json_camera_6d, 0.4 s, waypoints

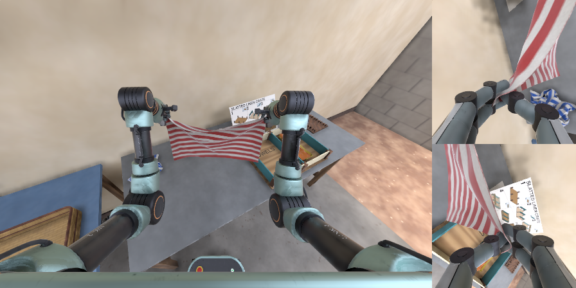R 222 -115 645, -2 0 100, 0 -100 0, 0, tips 0 -3 145, 12 3 148, -12 1 146. L -223 -123 639, -1 1 100, 4 100 -1, 0, tips 0 2 143, 12 -1 146, -12 -1 146. Base. Head 0 48. Camera 852, 0 -67 -74
{"right": {"position": [0.222, -0.115, 0.645], "rotation": [-1.000, -0.004, -0.016, 0.004, -1.000, 0.002], "gripper": 0.000, "thumb": [0.000, -0.003, 0.145], "index": [0.012, 0.003, 0.148], "middle": [-0.012, 0.001, 0.146]}, "left": {"position": [-0.223, -0.123, 0.639], "rotation": [0.999, -0.040, 0.005, 0.040, 0.999, -0.006], "gripper": 0.000, "thumb": [0.000, 0.002, 0.143], "index": [0.012, -0.001, 0.146], "middle": [-0.012, -0.001, 0.146]}, "base": [0.000, 0.000, 0.000], "head": [-0.001, 0.838]}

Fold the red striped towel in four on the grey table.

{"right": {"position": [0.223, -0.118, 0.640], "rotation": [-1.000, -0.003, 0.001, 0.003, -1.000, 0.001], "gripper": 0.000, "thumb": [0.000, 0.026, 0.125], "index": [0.012, -0.023, 0.132], "middle": [-0.012, -0.022, 0.133]}, "left": {"position": [-0.223, -0.118, 0.640], "rotation": [1.000, 0.003, 0.003, -0.003, 1.000, -0.001], "gripper": 0.000, "thumb": [0.000, -0.023, 0.127], "index": [0.012, 0.021, 0.133], "middle": [-0.012, 0.021, 0.133]}, "base": [0.000, 0.000, 0.000], "head": [-0.001, 0.838]}
